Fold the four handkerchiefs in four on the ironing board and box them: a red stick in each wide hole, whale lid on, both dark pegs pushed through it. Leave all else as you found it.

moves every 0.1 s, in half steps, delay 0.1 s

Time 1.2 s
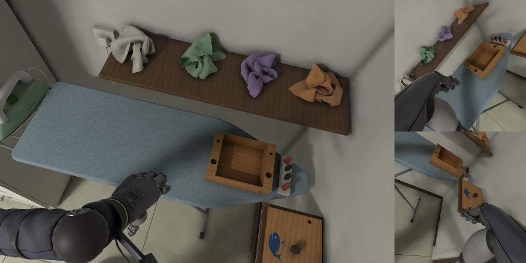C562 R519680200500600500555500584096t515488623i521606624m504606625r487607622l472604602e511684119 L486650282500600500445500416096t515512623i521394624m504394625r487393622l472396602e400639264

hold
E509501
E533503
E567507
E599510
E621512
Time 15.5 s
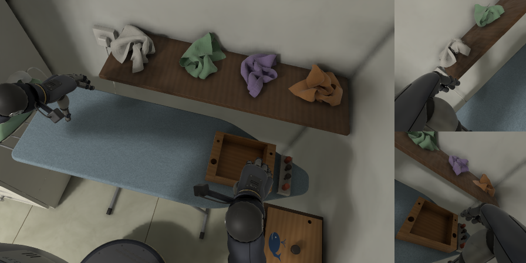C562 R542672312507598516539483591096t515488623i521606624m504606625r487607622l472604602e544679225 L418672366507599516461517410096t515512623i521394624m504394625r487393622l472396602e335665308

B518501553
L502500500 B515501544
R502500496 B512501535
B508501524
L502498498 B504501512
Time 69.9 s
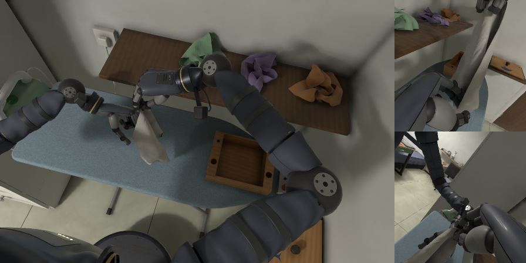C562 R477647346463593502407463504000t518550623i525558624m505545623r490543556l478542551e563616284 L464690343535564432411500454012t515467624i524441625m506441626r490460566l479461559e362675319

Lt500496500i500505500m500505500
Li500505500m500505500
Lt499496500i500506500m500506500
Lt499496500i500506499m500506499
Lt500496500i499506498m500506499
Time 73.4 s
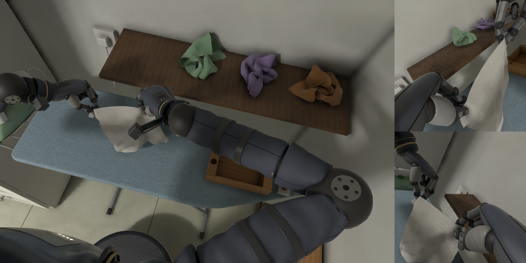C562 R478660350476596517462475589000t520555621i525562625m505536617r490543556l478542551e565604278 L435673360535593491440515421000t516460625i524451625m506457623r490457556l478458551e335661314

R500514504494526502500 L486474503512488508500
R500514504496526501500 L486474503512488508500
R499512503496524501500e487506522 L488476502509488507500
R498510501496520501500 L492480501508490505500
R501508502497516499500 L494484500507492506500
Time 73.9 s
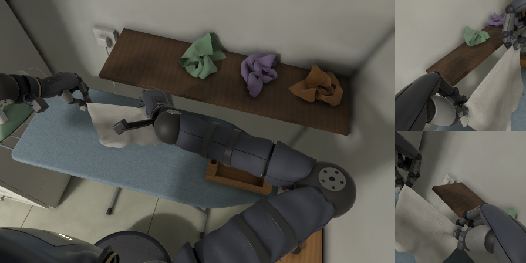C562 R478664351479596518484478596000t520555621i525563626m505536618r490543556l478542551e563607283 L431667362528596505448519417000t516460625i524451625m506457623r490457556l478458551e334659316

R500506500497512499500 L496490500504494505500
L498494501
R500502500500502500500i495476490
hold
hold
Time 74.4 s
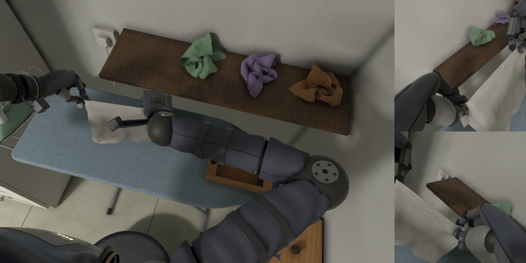C562 R478665351480596518491480598000t520555621i524563626m505536618r490543556l478542551e562608285 L430665362526596508450520416000t516460625i524451625m506457623r490457556l478458551e335658317

hold
hold
hold
hold
hold
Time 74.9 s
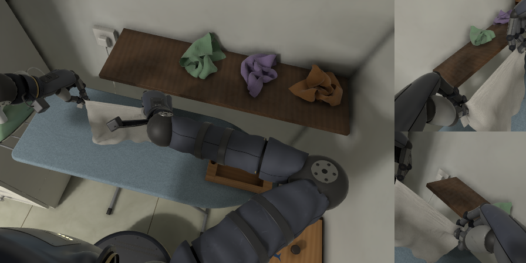C562 R478665351480596518491480598000t520555621i524563626m505536618r490543556l478542551e562608285 L430665362526596508450520416000t516460625i524451625m506457623r490457556l478458551e335658317

hold
hold
hold
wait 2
R498500490498500501500 L498500490
R497502480497498499500 L497502480499502503500
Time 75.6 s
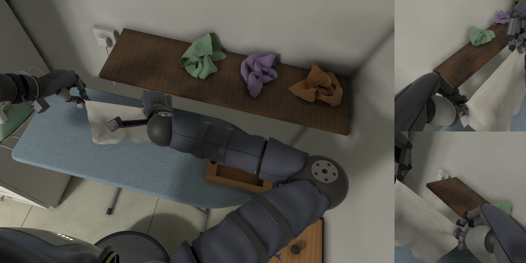C562 R477665351480596518491480598000t520555621i523563626m505536618r490543556l478542551e562608285 L430665362526596508450520416000t516460625i524451625m506457623r490457556l478458551e335658316

R494504472497498499500 L493504470497504503500
R494506466496496500500 L491506465497504503500
R492508460493496498500 L490508461495504504500
R491510459493494498500 L491510459493504505500
R489512459491494499500e499494498 L494512460493506505500
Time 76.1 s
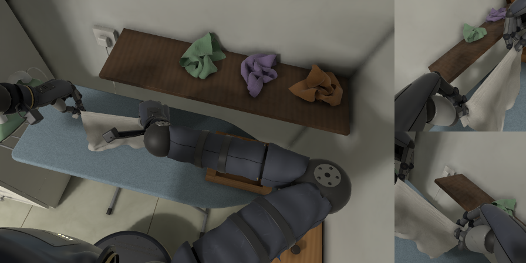C562 R475667341481597513487485598000t520556621i523563626m505536618r490543556l478542551e563609283 L428667352523597503447515417000t516460625i524451625m506457623r490457556l478458551e332658314

R490516463489492498500 L494516462491508505500e485492495
R491524471486490497500 L494524468488510509500
R494530479484488497500 L496530478488510509500
R500532500493492498500 L500530500
R506530521503498501500 L504530522502502499500
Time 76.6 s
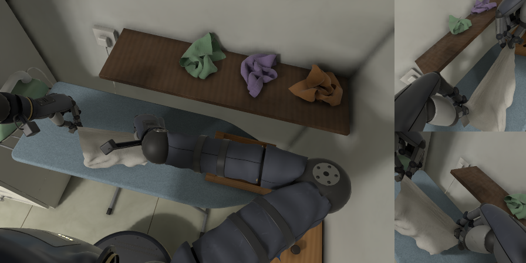C562 R474674334482598501479495598000t520556620i523563626m505536618r490543556l478542551e562609284 L426674345517598494440505420000t516460625i524451625m506457623r490457556l478458551e330657312

R507526531507502502500 L507528531505500496500
R510524537507502502500 L507524536507500495500
R509526535507502502500 L507524536507500495500
R510528533509502501500e498518505 L506526534507498495500
R507528531510502503500 L507528531507498495500
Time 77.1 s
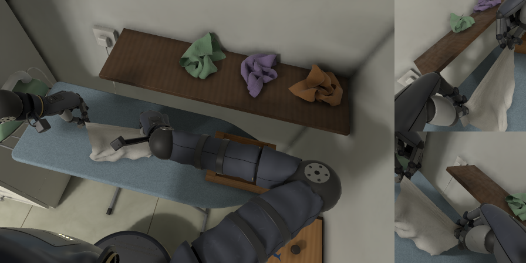C562 R476681344481598508481489598000t520556620i523563626m505536618r490543556l478542551e562615285 L429681355521598499441512420000t516460625i524451625m506457623r490457556l478458551e331660310

R507530530510500503500 L507532530507498495500
R508532527507500502500 L505532530507498495500
R507530530507502502500 L505530530507498495500
R507530531509502501500 L507530530507498495500
R507532530509502501500 L507532530507500495500
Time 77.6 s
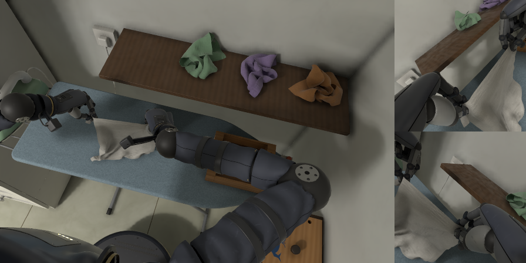C562 R478689352479597515482481597000t520556621i523563626m505536618r490543556l478542551e561622286 L431689363525597505443519420000t516460625i524451625m506457623r490457556l478458551e333665308

R509532529508502504500 L505532530507500495500
R509532529508502504500 L505530530508498493500
R509532529509502501500 L507530530508498493500
R506532528509502501500e494528502 L506532528507498495500
R506532528509502501500e493528503 L505532530507498495500
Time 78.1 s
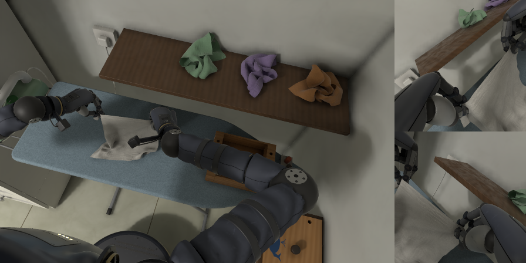C562 R480698361478595523484474595000t520556621i523563626m505536618r490543556l478542551e559631287 L433698371530595511445527421000t516460625i524451625m506457623r490457556l478458551e335669306

R506530528510502503500e492530501 L505530530507498495500
R507526525510500503500e493530498 L505528526507498495500
R506522521507500502500 L505524519507498495500
R504518516 L503518514
R502512512503502501500 L500512513504500499500
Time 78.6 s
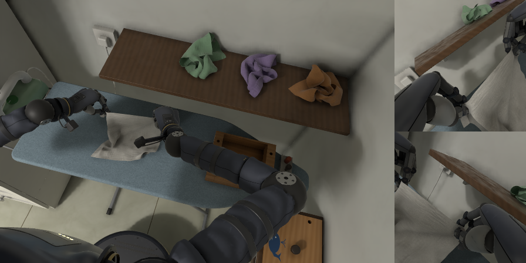C562 R481705367477593528485468593000t520556621i523563626m505536618r490543556l478542551e557638287 L434705378533593516447533422000t516460625i524451625m506457623r490457556l478458551e339672306

R502506506
R501500502502500499500
hold
R501500497
R501498497 L500498500
R500486500 L500486500
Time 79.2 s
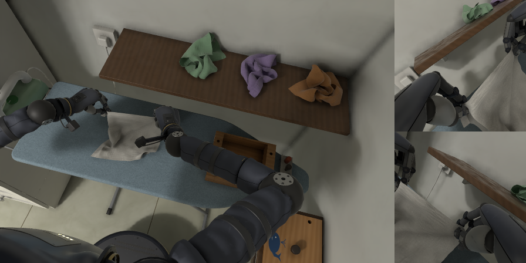C562 R482706368477593530485467593000t520556621i523563626m505536618r490543556l478542551e557639287 L434706379534593517447534422000t516460625i524451625m506457623r490457556l478458551e339673306

R500468500 L500468500
R500452500 L498452501
R500442500 L499440498
R500436500e511456500 L499436498
R502436499e509452501 L500436500497498499500
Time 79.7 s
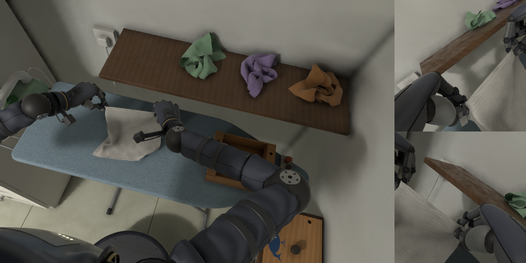C562 R481695368477593530486466593000t520556621i523563626m505536618r490543556l478542551e559630287 L434695379534593518447534422000t517460625i524451625m506457623r490457556l478458551e337669309

R503436501e507448502 L501436502497500499500
R501438504498500501500 L501436504498502501500
R501438508496500500500 L501436508497500503500
R502438510 L502438510497500503500
R502450510497498499500 L503450509
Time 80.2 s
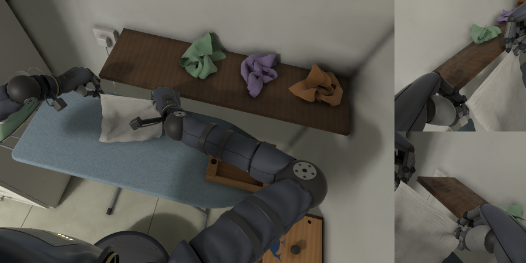C562 R482677369477593528486468594000t520556621i523563626m505536618r490543556l478542551e560617288 L434677380533593515447532421000t517460625i524451625m506457623r490457556l478458551e338662316

R502466506 L503466507498502501500
R501482504498500501500 L501482504
hold
hold
R499502498 L499502498
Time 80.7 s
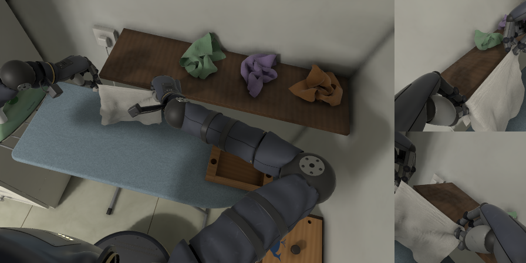C562 R482671371477594527485470594000t520556621i523563626m505536618r490543556l478542551e560613288 L435671382532594514446530422000t517460625i524451625m506458623r490457556l478458551e339660319

R497506493 L500508494498500501500
R497514486497500499500 L498514488
R495520481496500500500 L495520481497500503500
R493524477495498498500 L495524474495500504500
R491522471495498498500e498504501 L493522469495500504500
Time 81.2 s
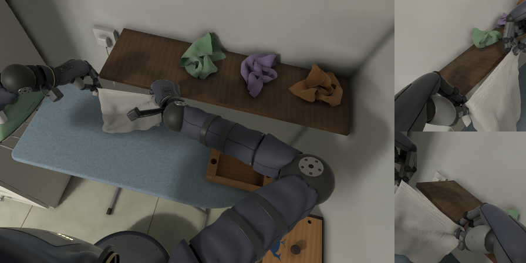C562 R481675367477594524485472595000t520556621i523563626m505536618r490543556l478542551e560615288 L434674378531594512446528421000t516460625i524451625m506458623r490457556l478458551e338661317

R491520465493498498500e501500497 L493520464495502504500
R490516461493500498500e501500497 L492518460493502505500
R491514459493500498500 L491514459493500505500
R491510459493498498500 L491510459493502505500
R491510459491498499500 L493508458495502504500
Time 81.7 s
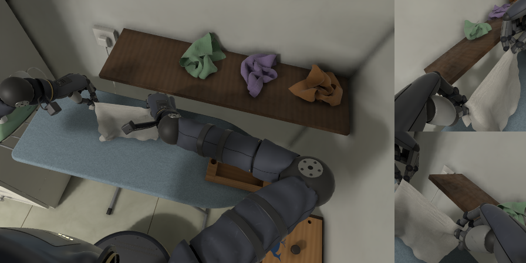C562 R479679357479596518483478596000t520556620i523563626m505536618r490543556l478542551e561615287 L432679368527596507444522420000t517460625i524451625m506458623r490457556l478458551e334662313

R491510459491498499500 L493510458493502505500
R491510459493498498500 L491510459493502505500
R489510459493498498500 L491510459493502505500
R489514459493498498500e500502500 L491514459495502504500
R492518460e502506499 L492516460497500503500
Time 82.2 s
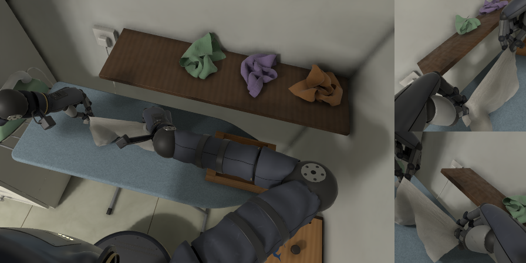C562 R476682346480597511481485597000t520556620i523564626m505536618r490543556l478542551e562616285 L429682356523597501442515420000t516460625i524451625m506458623r490457556l478458551e330662309

R490520463 L492520462e482496481
R490522463 L493524464
R493524464 L493526464
R493528464 L493528464
R494528466 L492528467
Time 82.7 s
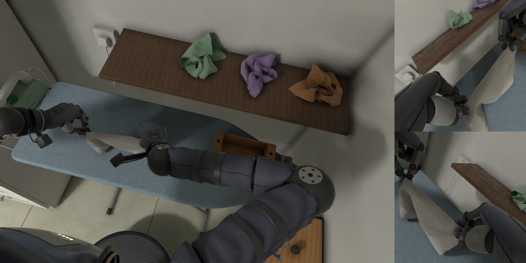C562 R474688335480597510481486597000t520556620i523564626m505536618r490543556l478542551e563622284 L427688346522597501442514420000t516460625i524451625m506458623r490457556l478458551e326662302

R492530467 L492528467
R492530467 L493530469
R493530469 L493530469
R493532469503502501500 L493530469502500499500
R493532469504502500500 L493532469504500499500
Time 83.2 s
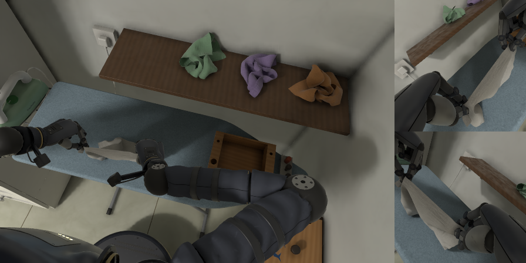C562 R472697327480597511481486597000t520556620i523564626m505536618r490543556l478542551e562631282 L425696337522597501442514420000t516460625i524451625m506458623r490457556l478458551e322663294

R493532469504500500500e497532493 L494532468505500496500
R493532469507500502500e497532491 L494532468505500496500
R493534469 L493534470505498496500
R495534470504502500500 L493534470505498496500
R496534472507502502500 L494534472505500496500
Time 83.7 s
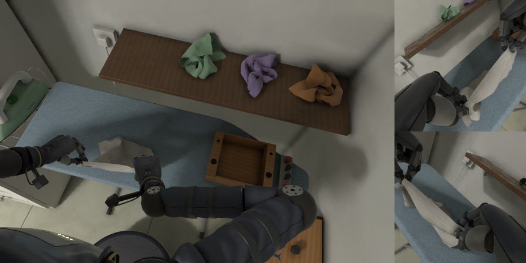C562 R470706318479597515482481597000t520556620i523564626m505536618r490543556l478542551e561641279 L423706329526597505443519420000t516460625i524451625m506458623r490457556l478458551e319664284

R495534474 L494536472503500497500
R495536474504500500500 L493536475503498497500
R495532476504500500500 L494532479504498499500
R497528480504500500500e495522491 L496526482504500499500
R497520486504500500500 L497520486504500499500
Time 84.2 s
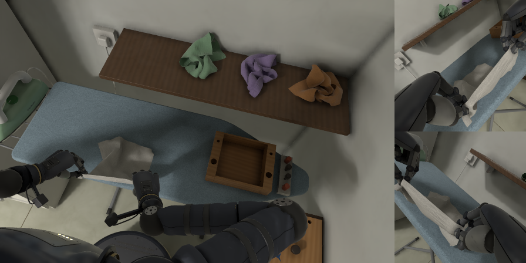C562 R468715311479596520483476596000t520556620i523564626m505536618r490543556l478542551e560650275 L422715322528596509444524420000t516460625i524451625m506458623r490457556l478458551e317665274

R497514493 L497516491
R499508496
L499502498
hold
hold
L502514506496500501500t505456474i492522488
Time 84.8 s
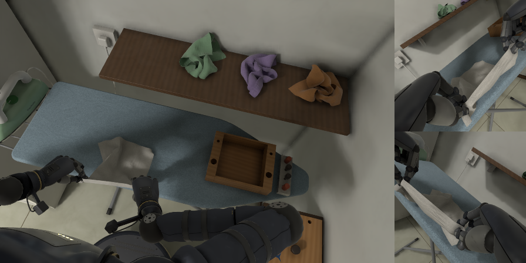C562 R468717310478595522483475595000t520556620i523564626m505536618r490543556l478542551e559651274 L421717320529595510445525421000t516460625i524451625m506458623r490457556l478458551e317666272

L504528511493502505500t503468483i495513493m499506494r500500502l500501501
L504532516491502505500t500494496i500494500m500488500r500501503l501501503
L503530514491502505500t498514500i499483500m500479502r500502508l501503506
L503518507t497518500i497482501m501474503r500501505l501502507
L501506502t497520501i498484499m501478502
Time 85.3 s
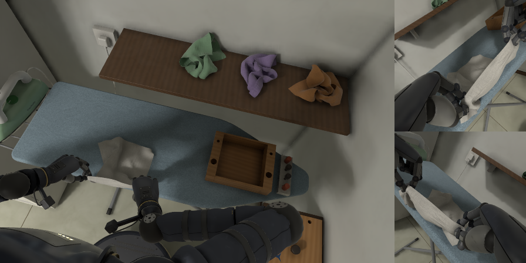C562 R468717310478595522483475595000t520556620i523564626m505536618r490543556l478542551e559651274 L422724323525597504443518420006t517463624i525441625m506443624r490459561l479460555e320668276

Lt499508501i499493500m500491501r500500502
Lt500501500i500498499m500499500r500500502l500500502
Li500501500l500500501
Lm500502500r500500502
hold
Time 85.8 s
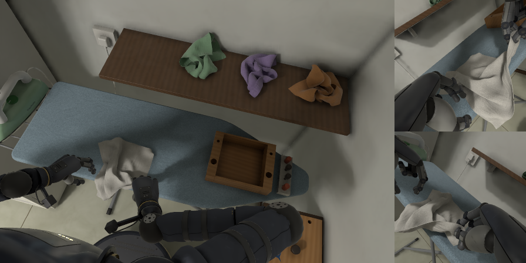C562 R468717310478595522483475595000t520556620i523564626m505536618r490543556l478542551e559651274 L422725323525597504443518420030t515475624i524431625m506430625r490459565l479461560e320668276

Lr500501501
L499498498
L493488498499498503500
L485472501500494504500
L478456504498490507500
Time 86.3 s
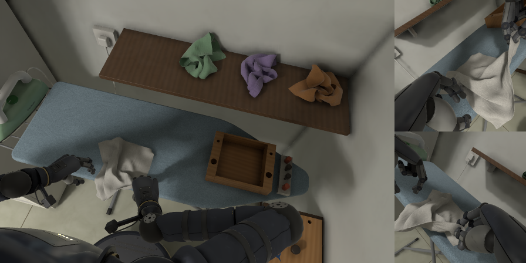C562 R468717310478595522483475595000t520556620i523564626m505536618r490543556l478542551e559651274 L421723323524597504443517419029t515475624i524431625m506431625r490460566l479461560e319667277

L472446504496486508500e482472515
L470446507497482510500
L473454512496478512500
L482474515496474512500
L492492520497472510500
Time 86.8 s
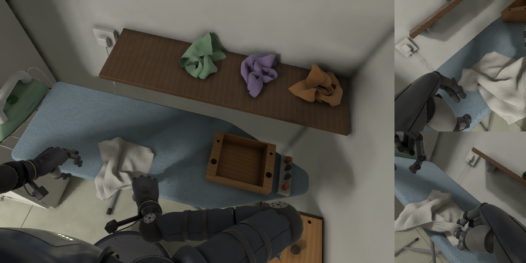C562 R468717310478595522483475595000t520556620i523564626m505536618r490543556l478542551e559651274 L413710325514599504457510410029t515475624i524431625m506431625r490460566l479461560e318665279

L502502529496470508500
L508506538496470506500
L514508544496470506500
L517508547496470506500
L523510549496470508500
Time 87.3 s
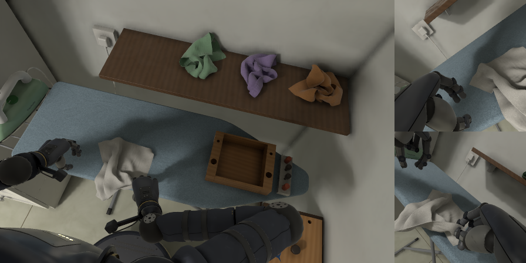C562 R468717310478595522483475595000t520556620i523564626m505536618r490543556l478542551e559651274 L415711335507600503483504402029t515475624i524431625m506431625r490460566l479461560e333679283

L525512550496470508500
L527512550496470506500e578534537
L526514548496470506500
L524526547495470504500
L523538545496470501500
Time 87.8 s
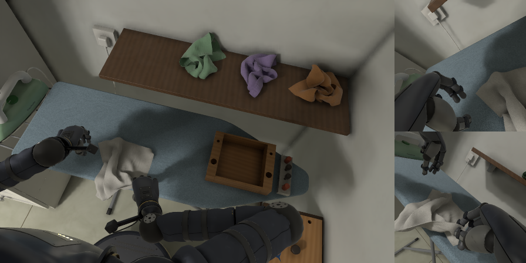C562 R468717310478595522483475595000t520556620i523564626m505536618r490543556l478542551e559651274 L421715348501600500511500401029t515475624i524431625m506431625r490460566l479461560e354689291

L521544539496474501500
L518546532497480499500
L514538525499486498500
L509528518500490500500
L505514509500494500500
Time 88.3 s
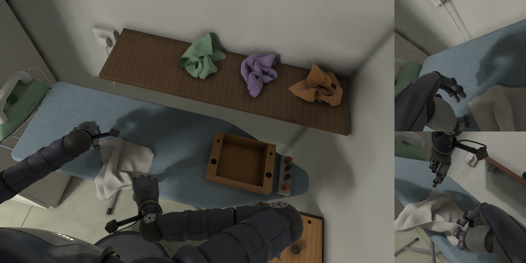C562 R468717310478595522483475595000t520556620i523564626m505536618r490543556l478542551e559651274 L426726357501600497531496405029t515475624i524431625m506431625r490460566l479461560e366692293

hold
L500500500
hold
hold
L500510500
L501522502
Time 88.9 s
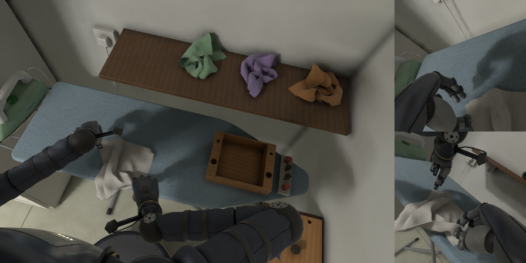C562 R468717310478595522483475595000t520556620i523564626m505536618r490543556l478542551e559651274 L427727358501600497532497405029t515475624i524431625m506431625r490460566l479461560e366692293

L501528502500498500500
L501528504
L501518502
L500506500
hold
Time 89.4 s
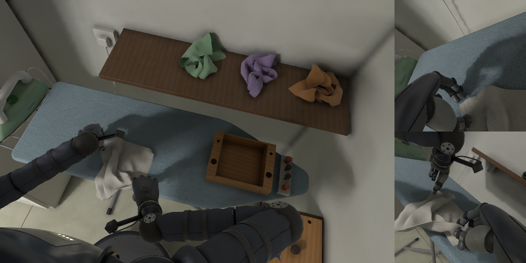C562 R468717310478595522483475595000t520556620i523564626m505536618r490543556l478542551e559651274 L427734359501600497533496406029t515475624i524431625m506431625r490460566l479461560e367692292

hold
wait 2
L500502500
hold
L500502500
hold
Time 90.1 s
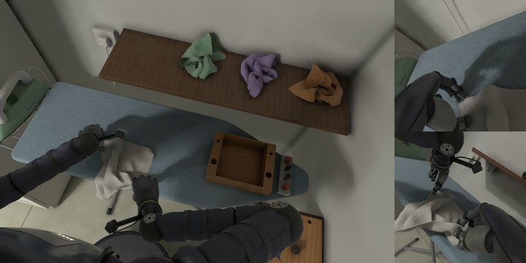C562 R468717310478595522483475595000t520556620i523564626m505536618r490543556l478542551e559651274 L427734359501600497533497406029t515475624i524431625m506431625r490460566l479461560e367692292

L500502500
hold
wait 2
Lt500496500i500504500m500505500
hold
Lt500496500i500504500m500505500
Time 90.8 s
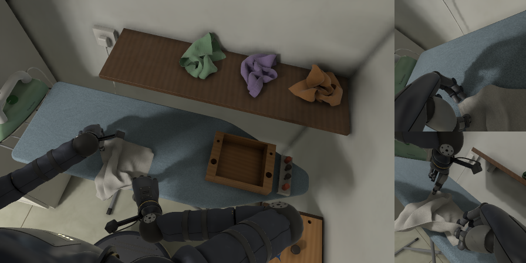C562 R468717310478595522483475595000t520556620i523564626m505536618r490543556l478542551e559651274 L427734359501600497533497406023t515473624i524434625m506435625r490460566l479461560e367692292

Lt500496500i500504500m500505500
L500502500t500496500i500504500m500505500
Li500504500m500505500
L500504500t500496500i500504500m500505500
Lt500496500i500505500m500505500
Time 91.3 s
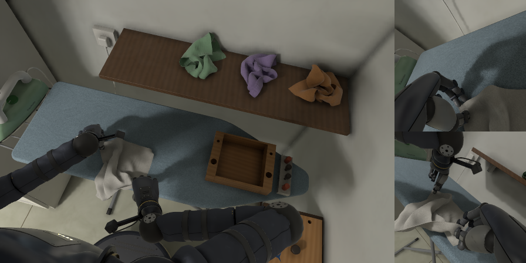C562 R468717310478595522483475595000t520556620i523564626m505536618r490543556l478542551e559651274 L427734359501600497533497406012t515468624i524439625m506442625r490460566l479461560e367692292

Lt500496500i500505500m500505500
Lt500496500i500505500m500505500
Lt500496500i500505500m500505500
Lt500496500i500506500m500505500
Lt500496500i500506500m500506500
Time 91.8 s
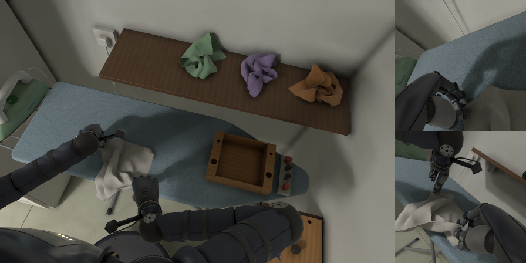C562 R468717310478595522483475595000t520556620i523564626m505536618r490543556l478542551e559651274 L427734359501600497533497406000t515461624i524446626m506449626r490460566l479461560e367692292

L501506497t500496500i500507499
Lt499495500i499506498
Lt499494500
Lt500494499
L499506498t500492498m500503498
